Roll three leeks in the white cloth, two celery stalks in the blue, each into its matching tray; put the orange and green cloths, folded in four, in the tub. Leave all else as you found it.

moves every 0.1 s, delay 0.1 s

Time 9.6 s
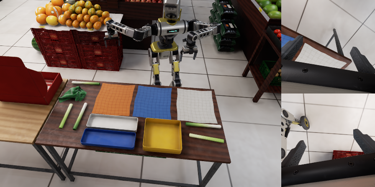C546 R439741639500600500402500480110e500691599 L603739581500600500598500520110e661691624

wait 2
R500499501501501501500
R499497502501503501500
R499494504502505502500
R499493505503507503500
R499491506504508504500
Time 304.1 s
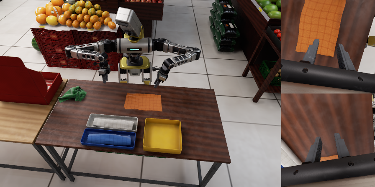C546 R430759535499599485526515596030e367711570 L531752516457590495508510599045e610713565

R452501505504506500500 L487483493504501516503
R451502506503506500500 L486484493504500517500
R451503506503506500500 L485485493504500517504
R451504505503505500500 L483485493503501517500
R451505505503505500500e502507531 L482485493503501517504e497505495
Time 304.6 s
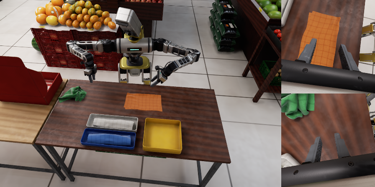C546 R401760538499600493537507593030e361717601 L522742512429571503508504600052e609717563

R451507506504506500500e503508525 L481486493503501516500
R453508505503506500500 L481487493503500516500
R457509505503505500500 L482489494503500514500
R463510505503504500500 L485491496503501512504
R472508503502503500500 L488493496502500510500
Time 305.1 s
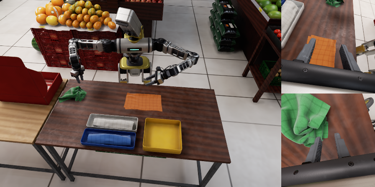C546 R376765541500600499545501589030e362719612 L512735508413549507509501600060e606721559

R480506502501502500500 L491496498502500507500
R489503501 L495498499501500504500
hold
hold
hold
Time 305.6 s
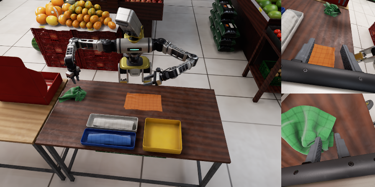C546 R371766542500600500547500588030e362719613 L510734508410542508509500600060e605723558

R498501500500505500500
R496501501500510500500
R495503502500513501500
R494504501500516501500
R494506501500517500500e501504501
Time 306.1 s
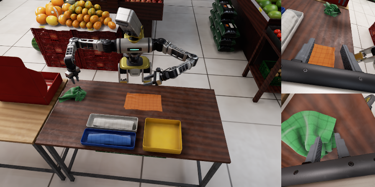C546 R369767542499600500560500580030e362718614 L510734508410542508509500600060e605723558

R494509501500517500500
R495510501500517500500 L500500500
R496511501500517500500
R497513501500517500500
R497515501500517500500
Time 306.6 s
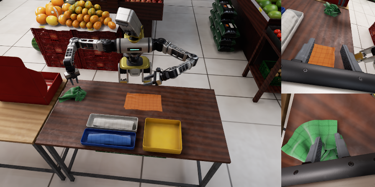C546 R366773543500600500585500553030e363719615 L510734508410542508509500600060e605723558

R498518501500513500500
R499522500500509500500
R499522500499506501500
R499520500499503500500
R500516500500502500500
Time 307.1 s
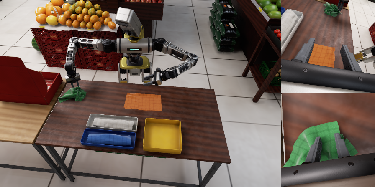C546 R365785543500600500593500538030e362718614 L510734508410542508509500600060e605723558

R500512499
R500507500
hold
hold
hold
hold
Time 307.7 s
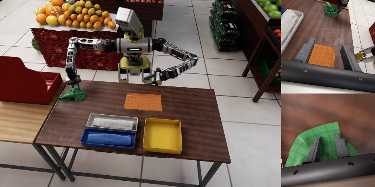C546 R365788543499600500593501537030e362718613 L510734508410542508509500600060e605723558

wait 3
R500501500
R500502500
R500502500500500500495
R500502500
hold
hold
R499503500
hold
R500502501500500500497
R500502500500500500496
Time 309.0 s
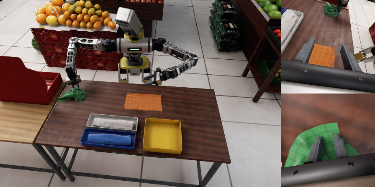C546 R366788543500600500593500537026e362718613 L510734508410542508509500600060e605723558

R499503500500500501497
hold
R499502500500500500494
hold
R499503500501501501495
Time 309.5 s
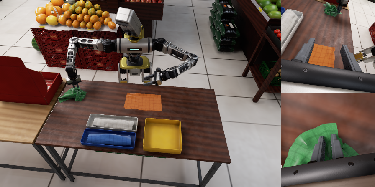C546 R366788543500600499593500537015e362718614 L510734508410542508509500600060e605723558

hold
R499502500500500500497
hold
R499502500500500500497
R499503500
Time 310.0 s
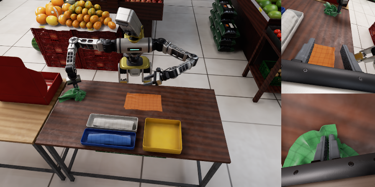C546 R366788543500600500593500537006e362718613 L510734508410542508509500600060e605723558

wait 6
R500500500
Re499494499
R499501500e499489497 Le500499500
Re499487496 Le500500499
Re500488496
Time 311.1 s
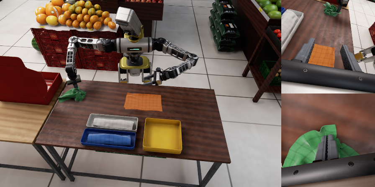C546 R366788543500600500593500537002e362714612 L510734508410542508509500600060e605722558

Re500489496
Re500490496
Re500490496
Re501487495
hold
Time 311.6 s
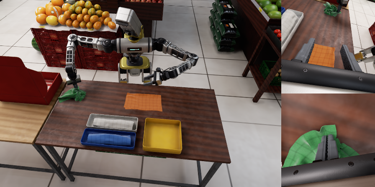C546 R366788543500600500593500537002e362708610 L510734508410542508509500600060e605722558

Re501489495
Re501486494
R500501500e501488494
Re501489494
Re502487493
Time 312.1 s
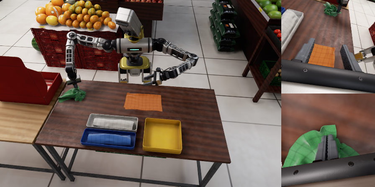C546 R366788543500600500593500537002e363703608 L510734508410542508509500600060e605722558

R500498500e502488495
R500490500500499500500e503488499
R500481498500498500500
R501471498500497500500
R501464497500497500500
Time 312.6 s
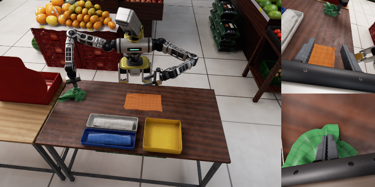C546 R366784543500600500592500538002e364696607 L510734508410542508509500600060e605722558

R501462496500496500500
R501463495499493499500
R503463494498490498500
R505463493497489498500
R506464491496488498500
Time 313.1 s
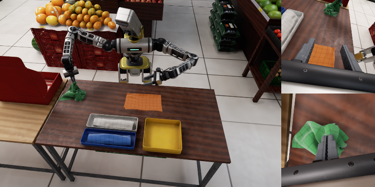C546 R367763540501600498587500549002e366692612 L510734508410542508509500600060e605722558

R507465490496488498500
R509465489496488498500
R510466488496488497500
R511466488496488497500
R512466488497488498500
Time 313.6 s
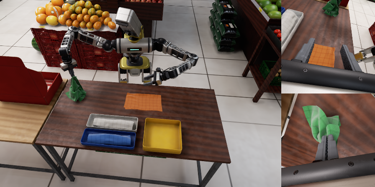C546 R372742534507599491572501569002e365694611 L510734508410542508509500600060e605722558

R514467488497488498500
R514468488496487497500e497504484
R515467489496487497500e500496485
R517467490495487498500e502491486
R519468490494486499500
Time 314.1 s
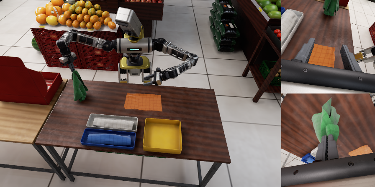C546 R378725528513598487556504583002e364695603 L510734508410542508509500600060e605722558

R520468491492485499500
R522469491491485499500
R523470491491486500500
R525471491492487500500
R527472492492487500500
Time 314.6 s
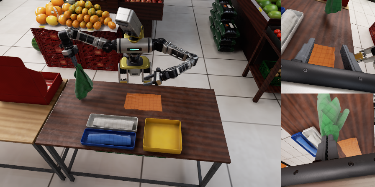C546 R391706523520595477529517594002e368684599 L510734508410542508509500600060e605722558

R528474492492487499500
R529475493492487499500
R529477493492487500500
R531477493492487500500
R532478493493487499500
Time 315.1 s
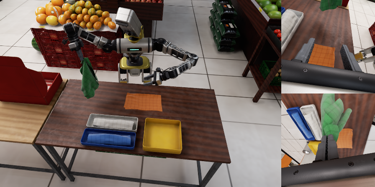C546 R407692519526591469505531595002e374675596 L510734508410542508509500600060e605722558

R532479493493488499500
R533481494492488500500
R532482495492488500500e508491491
R530484495494490499500e507493490
R525487495495492499500
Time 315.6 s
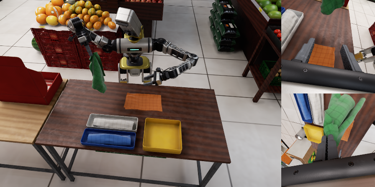C546 R424682516534587464485543589002e378669593 L510734508410542508509500600060e605722558

R520491497496493499500
R514494499497495500500
R507497499
hold
R499500500500500499500
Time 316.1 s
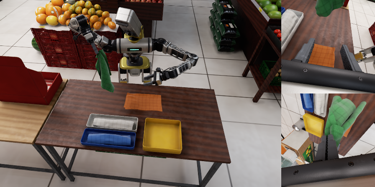C546 R433677514538585463476548584002e381666590 L510734508410542508509500600060e605722558

hold
hold
hold
hold
R500500500
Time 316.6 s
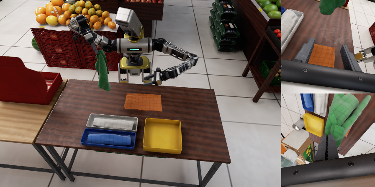C546 R433677514539584463476548584002e381666590 L510734508410542508509500600060e605722558

hold
hold
hold
hold
hold
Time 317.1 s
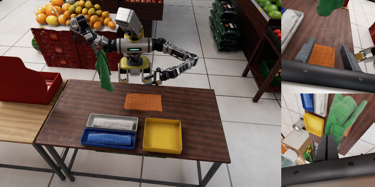C546 R433677514539584463476548584002e381666590 L510734508410542508509500600060e605722558

hold
hold
hold
hold
hold
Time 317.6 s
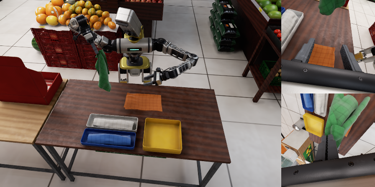C546 R433677514539584463476548584002e381666590 L510734508410542508509500600060e605722558

hold
hold
hold
hold
hold
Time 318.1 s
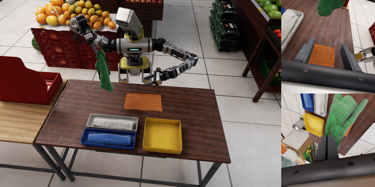C546 R433677514539584463476548584002e381666590 L510734508410542508509500600060e605722558

hold
hold
hold
hold
hold
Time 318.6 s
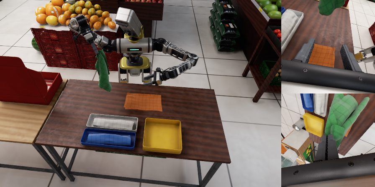C546 R433677514539584463476548584002e381666590 L510734508410542508509500600060e605722558

hold
L495498501500500504500
L490495502501500508503
L485493503501500512500
L482491504501500514505
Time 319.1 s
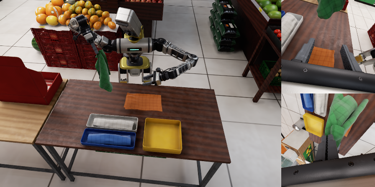C546 R433677514539584463476548584002e381666590 L508733508407537508509500600060e605724558

L481490505501500515500
L481490505501500516500
L481491504501501516500
L482491504501501515504
L484492504502500514500
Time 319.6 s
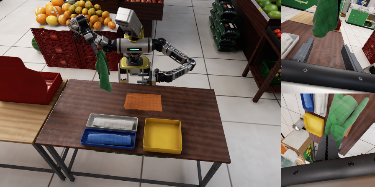C546 R433677514539584463476548584002e381666590 L497727511401506510510500600069e600736556

L486493504502500512500
L489494502501500509500
L492495501500499507500
L496498501
L499500501500500501500
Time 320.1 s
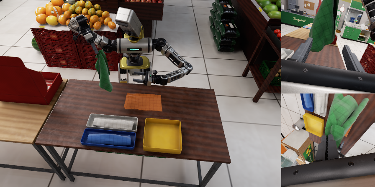C546 R433677514539584463476548584002e381666590 L491724512401489509509500600069e597743556

hold
hold
L491501504500500499496
L483503508500500498487
L475504512500500497500
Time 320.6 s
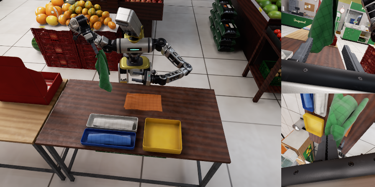C546 R433677514539584463476548584002e381666590 L488724513401489509509500600056e596743555

L471505513500500497492
L469505514500500497500
L470505514500500496491
L470505515500500496500
L470505514500500497494
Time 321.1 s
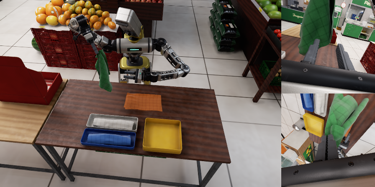C546 R433677514539584463476548584002e381666590 L470727522401495509509500600039e589741548

L472505513500500497500
L476504511499500497497
L482503509
L488503506500500499500
L493502503
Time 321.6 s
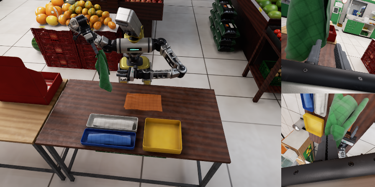C546 R433677514539584463476548584002e381666590 L458729527400499509509500600030e582738542

L498500501500500499500
hold
hold
L495500499
L490500499500500500497
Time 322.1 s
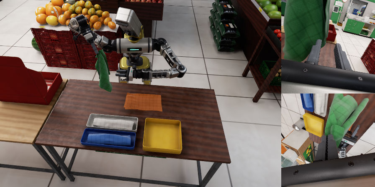C546 R433677514539584463476548584002e381666590 L457729527400500509509500600030e581737541

L485501499
L483501499500499500500
L481500500
L481500501
L483500500
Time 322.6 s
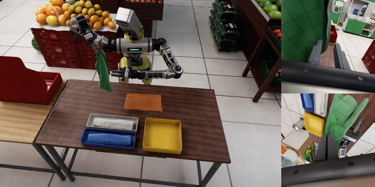C546 R433677514539584463476548584002e381666590 L448729527400500509509500600027e574736537

L486500501
L489500501
L492500501
hold
L499500500
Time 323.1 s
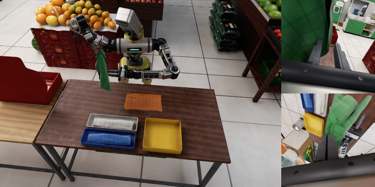C546 R433677514539584463476548584002e381666590 L442729527400500509509500600027e568735535

hold
hold
hold
hold
hold
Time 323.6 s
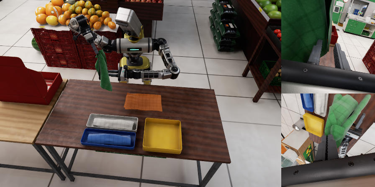C546 R433677514539584463476548584002e381666590 L442730527400500509509500600027e568735535

hold
hold
hold
hold
hold
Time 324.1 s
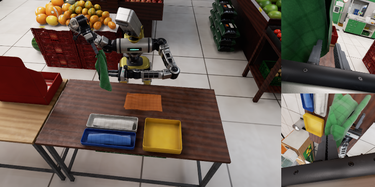C546 R433677514539584463476548584002e381666590 L442729527400500509509500600027e568735535

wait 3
L503500500500500500494
L506500501500500500488
L506499502
L504499504499500500500
L499500505
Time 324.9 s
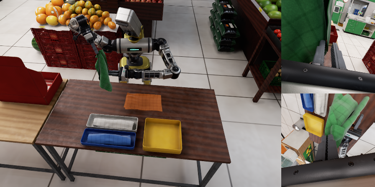C546 R433677514539584463476548584002e381666590 L444729528400500509509500600015e569735535

L495500505
L493500504
L494500502
L496500501
hold
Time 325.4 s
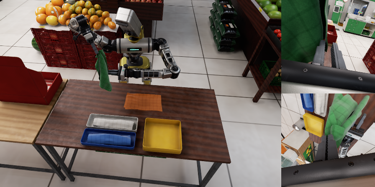C546 R433677514539584463476548584002e381666590 L442729530400500509509501600015e568733534

hold
hold
hold
hold
hold
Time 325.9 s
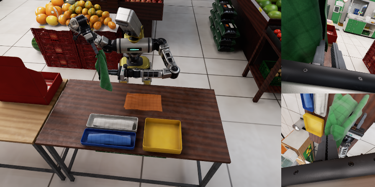C546 R433677514539584463476548584002e381666590 L441729530400500509509500600015e568733534

hold
L498500499501501500500
L496501498
L497501498
L499500499
hold
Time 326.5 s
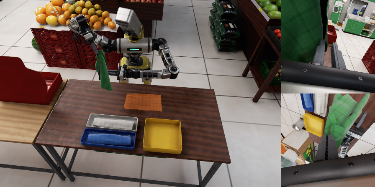C546 R433677514539584463476548584002e381666590 L440729529400500510510500600015e566734534

hold
hold
L500500500500500500493
hold
hold
hold
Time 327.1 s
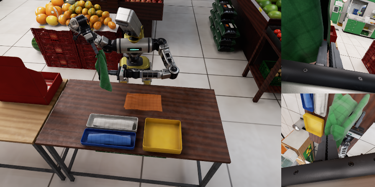C546 R433677514539584463476548584002e381666590 L440729529400500510510500600007e566734534

L500500500500500500495
hold
hold
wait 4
R499502500501501500500 L506502498499500497500
R498505501503502501500 L513504496499500493500
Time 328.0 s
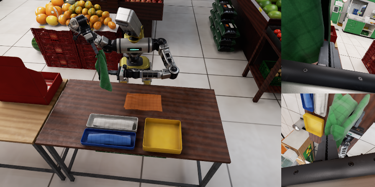C546 R433678514539584463477548584002e381666590 L440730529400501510510500600002e567733534

R498507501504503501500 L519505495499500490500
R497509501505503501500 L521506494499500488500e517460501
R496509502505503501500 L522505493499500486500
R496509502505504500500 L522503493498500486500
R497509502505504500500 L522501493498500487500
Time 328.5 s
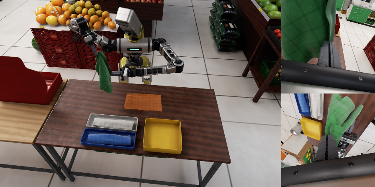C546 R431682515535588468481541589002e381666590 L451732526403522509509500600002e576712535

R497509501505503501500 L521500493499500487500
R496509501505503501500 L521497493499500486500
R496509501505504501500 L521495493499499486500
R496509501505504501500 L520493494499499486500
R497509501505504501500 L519492494499500487500
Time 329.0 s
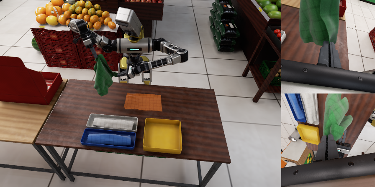C546 R429687516533591473486532594002e381666589 L462731523410544508509500600002e579697540

R497510502505504500500 L517491493498500487500
R496510502505503500500 L516491494498500486500
R495509501505503501500 L515489495499500486500
R496509501505504501500 L514488495499500486500
R497509501506504501500 L513486494499500487500
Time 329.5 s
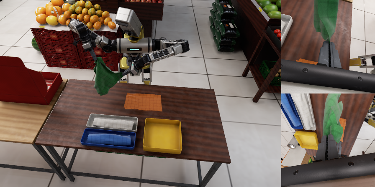C546 R427692516529594481493522597002e382666588 L472725519426567506509500600002e578680546

R497509502506504500500 L512485494499500487500
R497509501505504500500 L510484495499500487500
R496510502505503501500 L507484496499500486500
R496510502505503501500 L505483496499501486500e478479507
R496509501505504500500 L503483495498500487500
